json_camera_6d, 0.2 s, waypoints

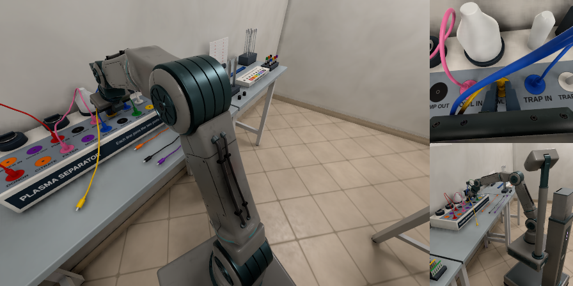R -402 -124 640, -52 30 80, 60 -54 59, 12. Base. Camera 452, 0 -73 -69
{"arm": {"position": [-0.402, -0.124, 0.640], "rotation": [-0.613, -0.784, -0.099, 0.599, -0.542, 0.590], "gripper": 0.012}, "base": [0.000, 0.000, 0.000]}

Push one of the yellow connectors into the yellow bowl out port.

{"arm": {"position": [-0.402, -0.125, 0.640], "rotation": [-0.618, -0.780, -0.096, 0.600, -0.547, 0.585], "gripper": 0.000}, "base": [0.000, 0.000, 0.000]}
